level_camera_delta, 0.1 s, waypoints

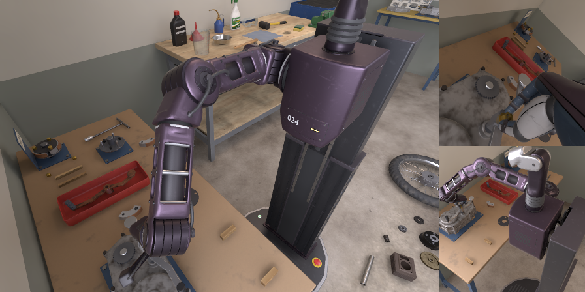R -169 524 238, -4 100 -3, -69 0 72, 2, tips 12 29 104, 13 50 105, 6 38 53, -9 35 47, -18 35 43. Base. Camera 1490, -1 66 75, 100 1 0

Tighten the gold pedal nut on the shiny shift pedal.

R500501500500423499506t499494500i500503499m500500500r501499501l501499501 B501500500
